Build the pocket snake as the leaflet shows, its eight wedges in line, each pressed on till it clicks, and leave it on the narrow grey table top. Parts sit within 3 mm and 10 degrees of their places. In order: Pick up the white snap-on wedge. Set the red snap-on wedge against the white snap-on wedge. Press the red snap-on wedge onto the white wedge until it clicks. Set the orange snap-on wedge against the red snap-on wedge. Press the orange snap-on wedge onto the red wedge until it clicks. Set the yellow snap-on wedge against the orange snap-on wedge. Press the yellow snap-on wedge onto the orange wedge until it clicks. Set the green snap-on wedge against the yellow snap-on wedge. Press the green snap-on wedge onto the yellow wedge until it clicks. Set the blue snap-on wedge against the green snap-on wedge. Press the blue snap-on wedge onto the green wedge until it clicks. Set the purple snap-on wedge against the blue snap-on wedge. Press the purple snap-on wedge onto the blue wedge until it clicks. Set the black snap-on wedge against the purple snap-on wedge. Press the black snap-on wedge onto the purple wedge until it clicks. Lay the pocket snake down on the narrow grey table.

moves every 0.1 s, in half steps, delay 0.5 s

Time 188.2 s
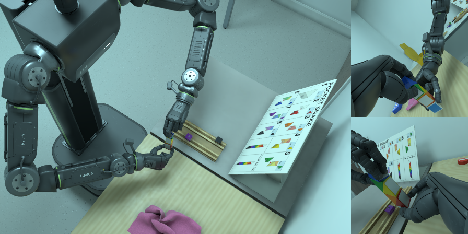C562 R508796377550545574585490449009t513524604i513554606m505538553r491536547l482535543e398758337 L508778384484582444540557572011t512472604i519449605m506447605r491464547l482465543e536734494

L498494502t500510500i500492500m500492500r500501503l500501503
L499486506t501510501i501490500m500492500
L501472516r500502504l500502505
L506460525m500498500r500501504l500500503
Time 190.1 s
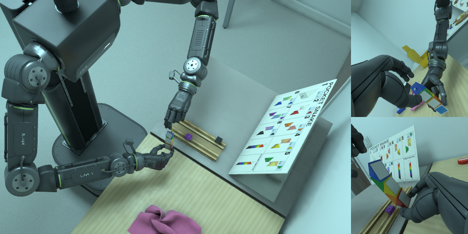C562 R508796377550545574585490449010t513524604i513554606m505538553r491536547l482535543e398758337 L510770390484581444539557572037t513486605i519434606m505438605r492466555l482467550e537728501

Lm500500495
Lt500501500
Lm500500497
Le495518503
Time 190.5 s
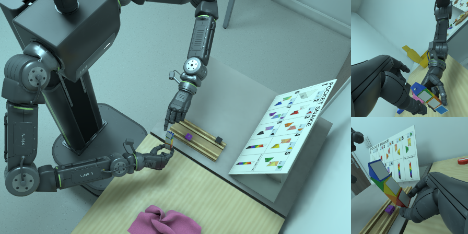C562 R508796377550545574585490449010t513524604i513554606m505538553r491536547l482535543e398758337 L510770390483581444539557572056t513507604i514413605m505463570r492466555l482467550e537728501

Rt500514496i502486495 Le490530508
Le484544512
Le480552511
Le474562512
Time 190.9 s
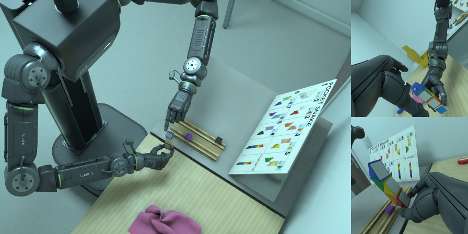C562 R508796377550545574585490449010t513524604i513554606m505538553r491536547l482535543e398758337 L510770390484581444539557572060t512511603i513412604m505463563r492466555l482467550e537728501

Le469568509
L500498502500498500500t500492501i500504501e467564509
L505500505501492504500t500486501i500510501e475544509
L512498510504484509500t500485501i500512501
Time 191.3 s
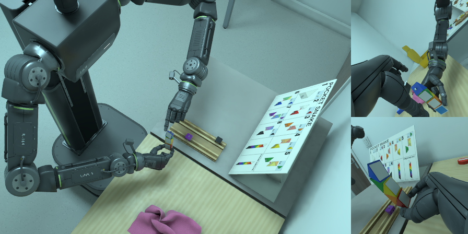C562 R508796377550545574585490449009t512524604i513554605m505538553r491536547l482535543e398758337 L510770390483581444540557572060t513511603i513412604m505463562r492466555l482467550e535734502

L524500515510470518500t500488500i500509499e498490521
Rt503514496 L535498519516458525500t500487500i500508499e502478528
L540498524522446534500t500488500i500510500e494488530
L544496525523438538500t500495500i500507500e482510531
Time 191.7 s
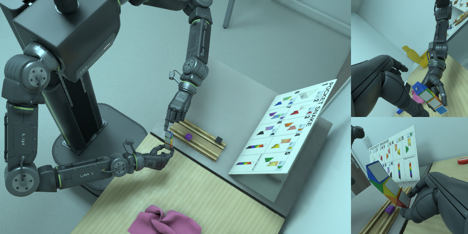C562 R508796377550545574585490449009t511524604i513554605m505538553r491536547l482535543e398758337 L510770390484581444539557572054t513506604i513416605m505463562r492466555l482467550e529745504

L546498525523434542500t500498500i500505500
L549504526523430542500t500498500i500504500
L551524526525430542500t500496499i500506499
L546546525525430542500t500501500i500501500
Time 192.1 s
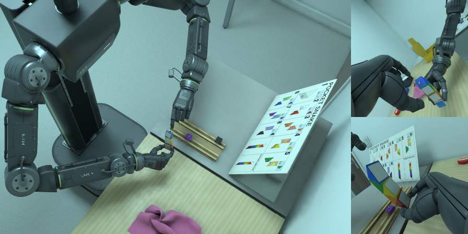C562 R508796377550545574585490449009t512524604i513554605m505538553r491536547l482535543e398758336 L514770392484583447518555581030t513489605i513429605m505463562r492466555l482467550e529743509

L541572520525432542500t500495499i500505499
L530590516525434540500t501486497i502514497m500500498r500500498l501500498
L517600511525438538500t500501500i500499500m500500501r500500501l501500500
L508600507521446532500t500504501m500500501r500500501
